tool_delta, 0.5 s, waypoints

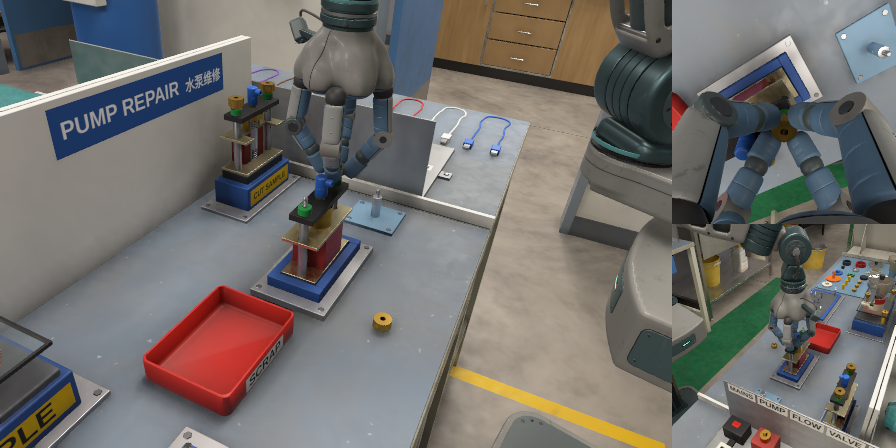R 21 266 561, 0 100 0, 98 0 -18, 16, tips 0 -17 157, 17 0 157, 0 18 158, -17 0 157. Camera 408, 4 54 84, 100 -7 0

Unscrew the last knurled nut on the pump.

R500501491500500597511t500495500i505500500m500505500r494500500
